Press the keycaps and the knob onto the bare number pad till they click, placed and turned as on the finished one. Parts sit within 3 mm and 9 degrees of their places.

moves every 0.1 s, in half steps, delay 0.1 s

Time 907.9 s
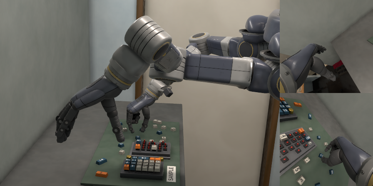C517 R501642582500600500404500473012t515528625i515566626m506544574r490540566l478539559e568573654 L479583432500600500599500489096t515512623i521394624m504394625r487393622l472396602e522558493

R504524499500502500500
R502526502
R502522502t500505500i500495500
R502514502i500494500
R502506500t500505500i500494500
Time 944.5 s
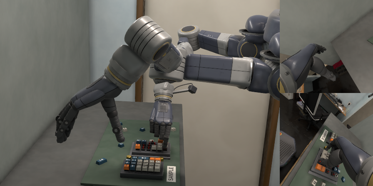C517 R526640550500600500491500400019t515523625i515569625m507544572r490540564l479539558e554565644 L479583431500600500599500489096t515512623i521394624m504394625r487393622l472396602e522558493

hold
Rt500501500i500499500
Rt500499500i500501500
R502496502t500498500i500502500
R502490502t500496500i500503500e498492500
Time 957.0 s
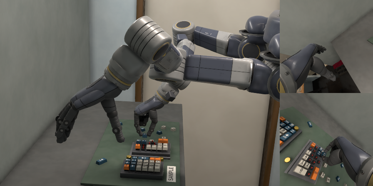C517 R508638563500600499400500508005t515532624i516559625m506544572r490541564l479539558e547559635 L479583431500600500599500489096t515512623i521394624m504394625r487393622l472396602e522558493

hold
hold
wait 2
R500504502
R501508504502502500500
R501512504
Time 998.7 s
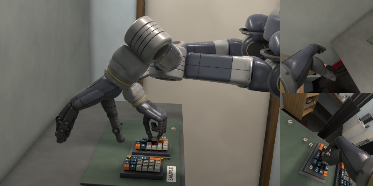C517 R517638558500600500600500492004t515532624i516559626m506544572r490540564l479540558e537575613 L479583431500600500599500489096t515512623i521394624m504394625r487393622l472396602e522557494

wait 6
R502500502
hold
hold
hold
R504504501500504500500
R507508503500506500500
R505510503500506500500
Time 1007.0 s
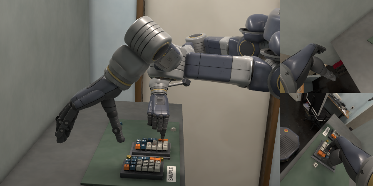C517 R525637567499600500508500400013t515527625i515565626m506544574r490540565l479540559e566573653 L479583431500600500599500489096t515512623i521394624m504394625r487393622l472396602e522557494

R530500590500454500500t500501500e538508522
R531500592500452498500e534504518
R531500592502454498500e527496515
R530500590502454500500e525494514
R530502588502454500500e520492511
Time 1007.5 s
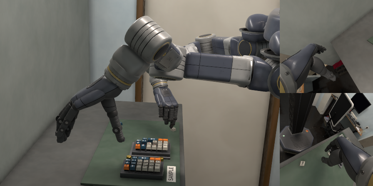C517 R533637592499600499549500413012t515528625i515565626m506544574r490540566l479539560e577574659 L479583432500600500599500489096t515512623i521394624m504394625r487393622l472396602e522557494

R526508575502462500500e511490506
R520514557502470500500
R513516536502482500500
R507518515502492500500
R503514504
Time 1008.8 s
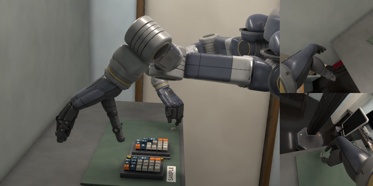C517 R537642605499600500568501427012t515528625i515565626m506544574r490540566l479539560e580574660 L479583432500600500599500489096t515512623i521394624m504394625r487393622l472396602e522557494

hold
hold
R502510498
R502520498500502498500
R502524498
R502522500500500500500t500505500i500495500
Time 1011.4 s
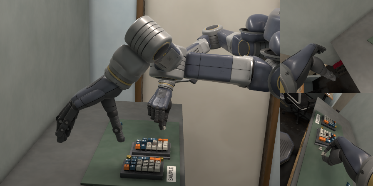C517 R524638580500600501450501413004t515533624i516560625m507544572r491540564l479540558e579560660 L479583432500600500599500489096t515512623i521394624m504394625r487393622l472396602e522557494

R487498464498548500500e478544490 Le500504500
R486498466500550500500e482586489
R479498463500558502500e466598471
R474500456500568502500e443590451
R473498450500574502500e423576433
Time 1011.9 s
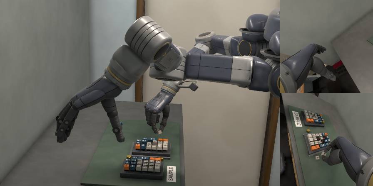C517 R519638570501600500415501448004t515533624i516560625m507544572r491540564l479540558e570579654 L479583432500600500599500489096t515512623i521394624m504394625r487393622l472396602e522557493

R473498450500576502500e413562414
R478500457500566502500e424544416
R484500466502552500500e438526424
R490500479502534500500
R497500492500516502500
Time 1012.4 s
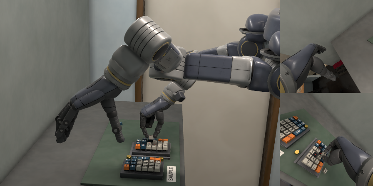C517 R512638559500600500400500504004t515533624i516560625m507544572r491540564l479540558e553590635 L479583431500600500599500489096t515512623i521394624m504394625r487393622l472396602e522557493

R502500500
hold
R502500500
hold
hold
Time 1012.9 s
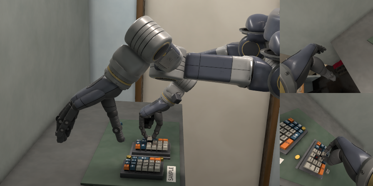C517 R512638558500600500400500508004t515533624i516560625m507544572r491540564l479540558e552591634 L479583431500600500599500489096t515512623i521394624m504394625r487393622l472396602e522557493

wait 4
R502498502
hold
R502500502
R502500502
hold
hold
R502500502500504500500
R503504504500506498500
R503506504
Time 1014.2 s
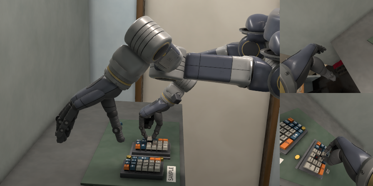C517 R512638558500600500400500509004t515533624i516560625m507544572r491540564l479540558e553591634 L479583431500600500599500489096t515512623i521394624m504394625r487393622l472396602e522557493

R500506502
R502506502
R502504502
Rt500501500i500499500
R502498500t500499500i500501500
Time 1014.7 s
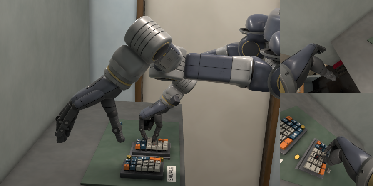C517 R512640559501600500401501510004t515533624i516560625m507544572r491540564l479540558e553592634 L479583431500600500599500489096t515512623i521394624m504394625r487393622l472396602e522557493

R502496500t500498500i500502500
R502494502t500497500i500504500
R508490509500504502500t500496500i499504500
R515488518500508502500t500497500i499504500m500500501r500500501l500500501
R529490535500516500500
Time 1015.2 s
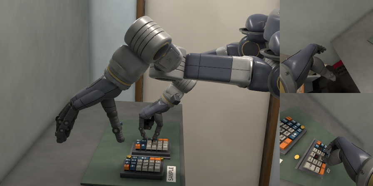C517 R513638560500600500401500512010t515529624i515563625m507544572r491540564l479540558e554592635 L479583431500600500599500489096t515512623i521394624m504394625r487393622l472396602e522557493

R542494553500522500500m500500502r500500502e528502530
R546500555500522500500i500501500
R539506548502520500500l500499501
R526514532502514498500
R513520516
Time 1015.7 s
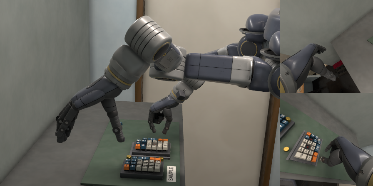C517 R523638572500600500405500530012t515528624i515565625m507544574r491540566l478539559e561594642 L479583432500600500599500489096t515512623i521394624m504394625r487393622l472396602e522557493

R505518505500502500500m500499500
R502514502l501500500
R502508500
hold
hold
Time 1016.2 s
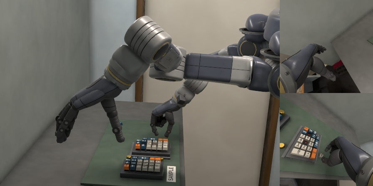C517 R523642573500600500405500532011t515528624i515565625m507543574r491540566l479539560e563595642 L479583431500600500599500489096t515512623i521394624m504394625r487393622l472396602e522557493

R504510499
R504522499
R504526499500502500500e502504500
R502522502t500504500i500497500
R502516500t500505500i500496500
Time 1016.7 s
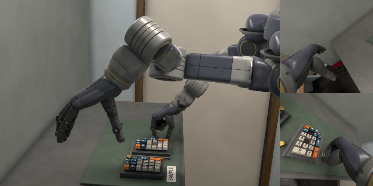C517 R524647573500600500405500532011t515528624i515565625m507543574r491540566l479539560e564597642 L479583431500600500599500489096t515512623i521394624m504394625r487393622l472396602e522557493

R502508500i500496500
Rt500505500i500496500
Rt500501500i500499500
R502498502t500501500i500499500m500500499r499500499l500500499
R502496502t500502499i500498499m500500498
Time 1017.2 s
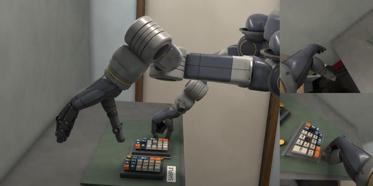C517 R524648573500600500405500532004t515533625i515561626m507543574r491540566l479539560e564597642 L479583431500600500599500489096t515512623i521394624m504394625r487393622l472396602e522557493

R502486502r500500498
R502474498l500501499
R496462487500496500500
R491454473500490500500
R482458446500480500500e454478470
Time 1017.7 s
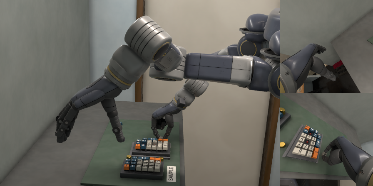C517 R523642571500600500405500530003t515534624i516561625m507543572r490540564l479540558e561595640 L479583432500600500599500489096t515512623i521394624m504394625r487393622l472396602e522557493

R477468427500472500500e445478455
R474484425500474502500e453486456
R479496439498478502500
R489502463498486500500
R497504484500494500500
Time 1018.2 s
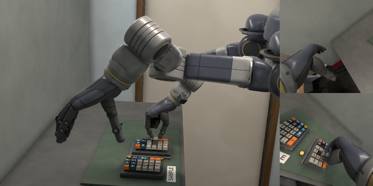C517 R517637554500600500400500509003t515534624i516561625m507543572r490540564l479540558e550592630 L479583431500600500599500489096t515512623i521394624m504394625r487393622l472396602e522557493

R501504496
R502504502
hold
hold
hold
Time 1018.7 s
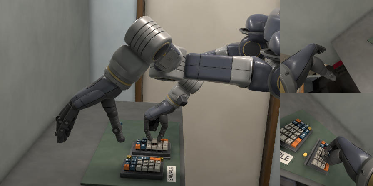C517 R517638553500600500400500508003t515534624i516561625m507543572r490540564l479540558e550592629 L479583431500600500599500489096t515512623i521394624m504394625r487393622l472396602e522557493

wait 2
R502502500500502500500
R502504500498506500500
R502506500
R502506502
R502506502
Ri500499500
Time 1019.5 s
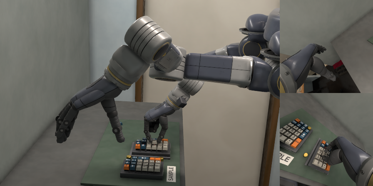C517 R517639553500600500401500511003t515534624i516561625m507543572r490540564l479540558e550594629 L479583431500600500599500489096t515512623i521394624m504394625r487393622l472396602e522557493

Rt500501500
Rt500499500i500501500
R502496502t500497500i500502500
R502492500t500496500i500504500
R504490491
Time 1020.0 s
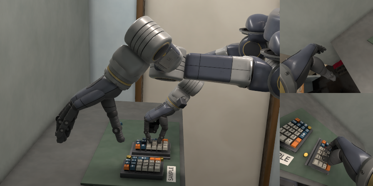C517 R517639553500600500401500511005t515532624i516562625m507543572r490540564l479540558e550594629 L479583431500600500599500489096t515512623i521394624m504394625r487393622l472396602e522557493

R508490478500498500500t500497500m500500501r500500501l500500501
R515490459t500498500i499502500e475496460
R520494444500498500500t500498500r500500502e470498444
R520500442500496500500m499500501l500499501e476502443
R518506452i500501500
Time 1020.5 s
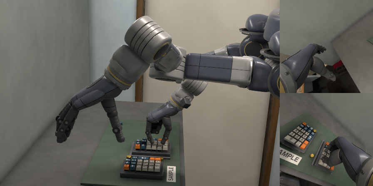C517 R520637543500600500400500509011t514528624i515565625m507543573r490540565l478540559e544593618 L479583431500600500599500489096t515512623i521394624m504394625r487393622l472396602e522557493

R513512471
R508516488
R504514499
R502510502
R502506502
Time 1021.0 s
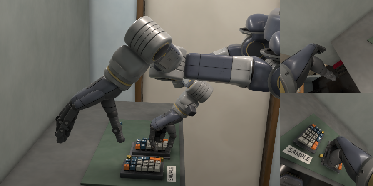C517 R522641537500600500400500508012t514528624i515566625m506543574r490540566l478539560e544596613 L479583431500600500599500489096t515512623i521394624m504394625r487393622l472396602e522557493

hold
hold
hold
R502510502
R502522502
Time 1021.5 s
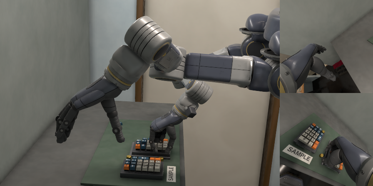C517 R522642537500600500400500508012t514528624i515566625m506543574r490540566l478539560e544596614 L479583431500600500599500489096t515512623i521394624m504394625r487393622l472396602e522557493

R502524502500500502500
R502522502t501504500i500497500
R502514502t501505500i500496500
R502508502i500496500
Rt500504500i500496500e496494501
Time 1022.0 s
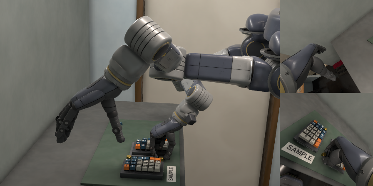C517 R522647537500600500400500508006t515532624i515563625m506543574r490540566l478539560e546599614 L479583431500600500599500489096t515512623i521394624m504394625r487393622l472396602e522557493

Rt500501500i500498500
Rt500503499i500496499m500500498r500501498l501501498
R502496502m500500497r500500497
R501486504t500504499i500496499l501500497
R497472509m500500497r500500497l500500498
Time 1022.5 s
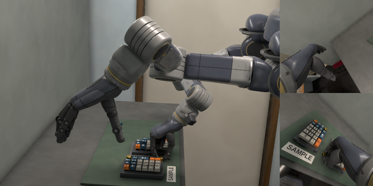C517 R522646538500600500400500508004t515533624i516560625m506543572r491540564l479540558e545597614 L479583431500600500599500489096t515512623i521394624m504394625r487393622l472396602e522557493

R486458523m500500497l500500498
R474452539
R464456557r499501499
R455468569e520470566
R452482574
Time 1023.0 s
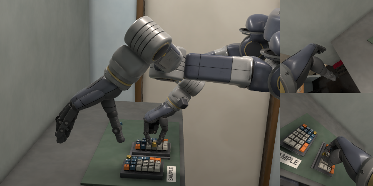C517 R513636549500600500400500508004t515533624i515560625m506544569r490541561l479540556e547591626 L479583431500600500599500489096t515512623i521394624m504394625r487393622l472396602e522557493

R452494572
R460502560
R470504546
R483504528
R494504513
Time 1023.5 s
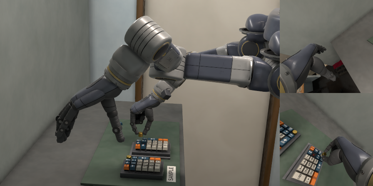C517 R503636563500600500400500508004t515533624i515560625m506544569r490541561l479540556e554590637 L479583432500600500599500489096t515512623i521394624m504394625r487393622l472396602e522557493

R501504504
R502504500
R502502500
hold
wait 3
R502504500e496494499
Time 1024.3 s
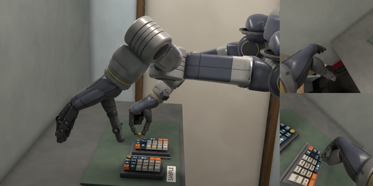C517 R503637564500600500400500508004t515533624i515560625m506544569r490541561l479540556e555590637 L479583431500600500599500489096t515512623i521394624m504394625r487393622l472396602e522557493

R502508500
R502510500
R502510502500500500500
R502508502
R502506502t500503499
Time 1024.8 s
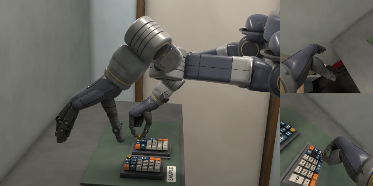C517 R503639564500600500400500508004t515533624i515560625m506544569r490541561l479540556e555590637 L479583431500600500599500489096t515512623i521394624m504394625r487393622l472396602e522557493

R502502500t500501500i500499500
R502498500t500499500i500501500
Rt500497500i500502500
R503498504t500496500i500504500
R499496514500506500500
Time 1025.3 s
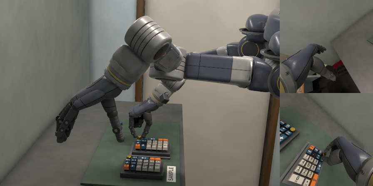C517 R503640564500600500400500508006t515531624i516562625m506544569r490541561l479540556e555591637 L479583431500600500599500489096t515512623i521394624m504394625r487393622l472396602e522557493

R491494528500514500500m500500502r500500501l500500501
R479494553500526500500t500499500r500500502l500500502
R471496576500536500500t500499500m500500502l500499502e515496518
R466498593500544500500m500500502r500500502l501499502e518496519
R461498602500550500500m500500502r500500502l500500502e515498516
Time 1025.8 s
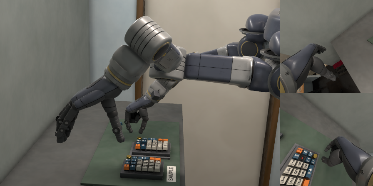C517 R498639577500600500405500530011t515529624i516565626m506543571r490541563l478539557e559590641 L479583431500600500599500489096t515512623i521394624m504394625r487393622l472396602e522557493

R459498603500552500500m500500502r500500502e510500510
R461498602502550500500m500500502r500500502l500500501e505496507
R461498602502550502500m500500502e503496504
R463500598500548502500e498498498
R470504583500540500500e493498495
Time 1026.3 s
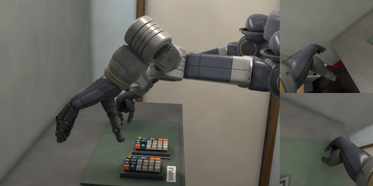C517 R486639605500600500430500571011t515528624i516565626m506543574r490541566l478539559e561590643 L479583431500600500599500489096t515512623i521394624m504394625r487393622l472396602e522557493

R477508563502530500500e491498494
R486510537502518502500
R495510515500508502500
R500508502
R502504500
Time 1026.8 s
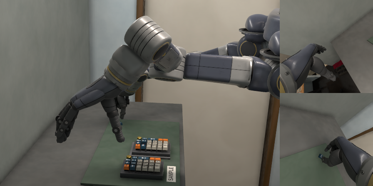C517 R481641617500600500445500584011t515528624i516565626m506543574r490541566l478539559e560590642 L479583432500600500599500489096t515512623i521394624m504394625r487393622l472396602e522557493

R502502500
hold
hold
hold
R506510499
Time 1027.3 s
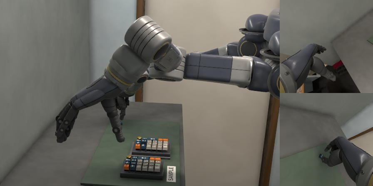C517 R481642617500600500445500583011t515528624i516565626m506543574r490541566l478539559e560591642 L479583432500600500599500489096t515512623i521394624m504394625r487393622l472396602e522557493

R508522499
R506526499
R502524500t500503501i500495500
R502514500t500504500i500494500
R502506500t500505500i500494500
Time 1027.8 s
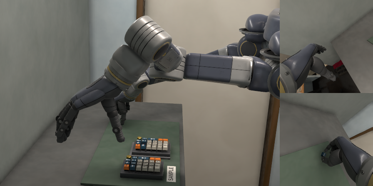C517 R482648617500600500445500583007t515530625i516562626m506543574r490541566l478539559e561594641 L479583432500600500599500489096t515512623i521394624m504394625r487393622l472396602e522557493

Rt500502499i500497499
Rt500502499i500498499m500500499r500500499l501500499
Ri500498499
R502496500t500502500m500500498
R504486497r500500499
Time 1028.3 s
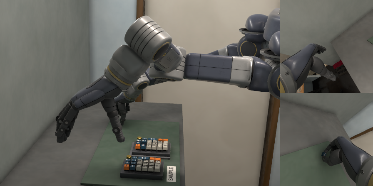C517 R482648617500600500445500583004t515532624i516559625m506543573r490541565l479539559e561594641 L479583432500600500599500489096t515512623i521394624m504394625r487393622l472396602e522557493

R506474491500496500500
R515462469500486500500l500501499e495482505
R525456445500476500500e493478505
R534460419500466500500e492486499
R541470401500460500500e488494492
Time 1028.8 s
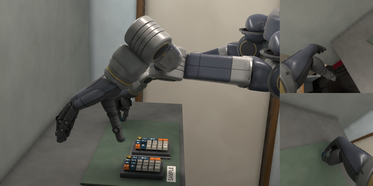C517 R487639605500600500432500573004t515532624i516559625m506543572r490541564l479540558e560590643 L479583432500600500599500489096t515512623i521394624m504394625r487393622l472396602e522557493

R544484393500456500500i500499500e485498486
R545494390500454500500e482502481
R545498388500454498500e477504476
R545500390500454498500e474502470
R546500392500456500500e472500466
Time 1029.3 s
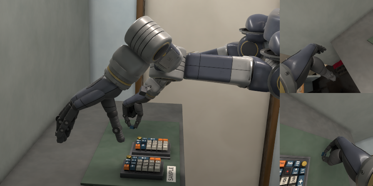C517 R498637575500600501407500538004t515532624i516559625m506543572r490541564l479540558e555590637 L479583431500600500599500489096t515512623i521394624m504394625r487393622l472396602e522557493

R544500397498458500500e471500464
R537502412498464500500e476502468
R527502434498472500500
R517502460500482500500
R509502484500492498500
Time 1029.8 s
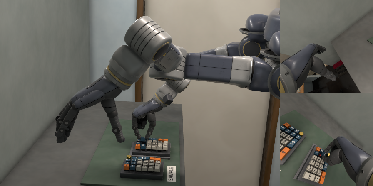C517 R507638554500600501400500509004t515532624i516559625m506543572r490541564l479540558e549590629 L479583431500600500599500489096t515512623i521394624m504394625r487393622l472396602e522557493

R504502497
R502500502498500500500
R502500502
hold
hold
hold
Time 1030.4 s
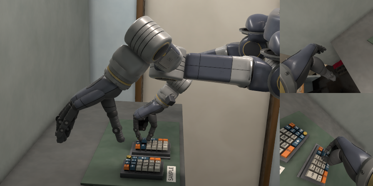C517 R507638554500600500400500508004t515532624i516559625m506543572r490541564l479540558e549591629 L479583431500600500599500489096t515512623i521394624m504394625r487393622l472396602e522557493

hold
R500502502500504500500
R498504502500506500500
R500504500500506500500
R502506500
R502506502
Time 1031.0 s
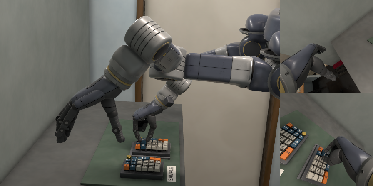C517 R507639554500600500401500512004t515532624i516559625m506543572r490541564l479540558e549592628 L479583431500600500599500489096t515512623i521394624m504394625r487393622l472396602e522557493

hold
Rt500501500i500499500
R502498502t500499500i500501500
R502494500500498500500t500498500i500503500
R500488500500494500500t500496500i499504500
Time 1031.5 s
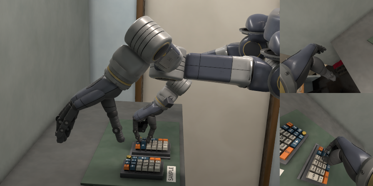C517 R507639554500600500401500511005t515531624i516560625m506543572r490541564l479540558e549592628 L479583431500600500599500489096t515512623i521394624m504394625r487393622l472396602e522557493

R497482496500480502500t500495500i499505500
R493478495500468502500t500497500i499505500m500500501r500500501l500500501e504476524
R490480492499454504500i500503500e510470531
R488486490499444506500m500500502
R491492494496448513500r500500501l500499501
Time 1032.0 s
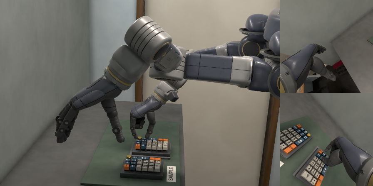C517 R504635552497600500403498477012t515527624i515565625m506543573r490541565l478540558e551586635 L479583431500600500599500489096t515512623i521394624m504394625r487393622l472396602e522557493

R493496495493460516500
R499498496493476518500
R504500499493490518500
R504500501492498514500
R504500501494500509500
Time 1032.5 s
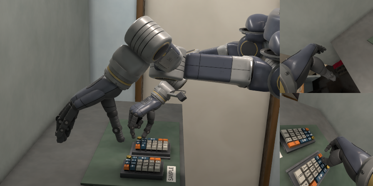C517 R503634551483598493411482458012t515527624i515565625m506543574r490541566l478539559e559590641 L479583431500600500599500489096t515512623i521394624m504394625r487393622l472396602e522557493

hold
hold
hold
Rt505502500i500503500m500500501
Rt527513497i500518501m499501515r500499507l501500501
Rt547533485i502549493m497530546r499507532l500499513
